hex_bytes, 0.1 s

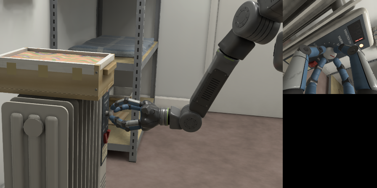R -66 395 1212, -99 5 15, 13 -26 96, 33, tips 0 -25 146, 24 0 146, -1 24 146, -25 -1 146. Camera 898, 1 26 97, 100 -5 0

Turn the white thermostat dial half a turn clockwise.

802804737800800800BA78007C67FF82F8027FB8008387FF7CF8007FC
